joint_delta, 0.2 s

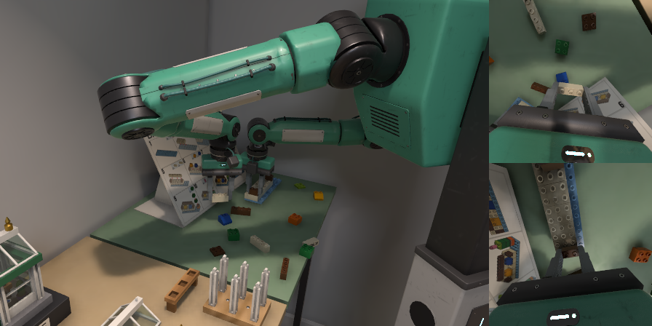R joints 46 -15 -76 60 38 -89 -65, 496 206 50, 3 -4 -100, -71 -70 1, 31. L joints 31 72 -64 122 58 -72 40, 390 366 102, 0 -1 -100, 19 98 0, 47. Torso joints 792. Base. Camera -521 694 608, 85 -37 -38, -37 -93 7

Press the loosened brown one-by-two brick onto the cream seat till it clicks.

R497498499490498508496490 L500500500500500500500487 B500500500
